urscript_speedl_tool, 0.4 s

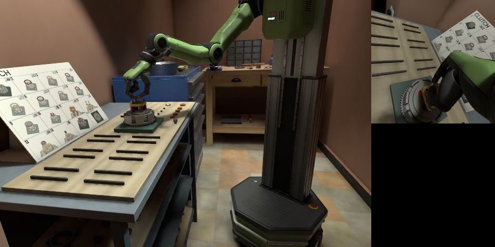R -183 172 848, 1 100 0, -82 1 -57, 2, tips 18 34 107, 18 56 108, 7 45 63, -10 43 56. Base. Camera 1121, -1 31 95, 100 5 0

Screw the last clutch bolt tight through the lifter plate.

speedl(in_tool([0.000, 0.001, 0.003, 0.00, 0.00, 0.00]), a=5)
rq_move(255)
set_thumb([0.000, -0.009, 0.003])
set_index([0.000, 0.008, 0.004])
set_middle([0.000, -0.002, 0.003])
set_ring([0.000, -0.002, 0.003])
set_base([0.000, 0.000, 0.000])
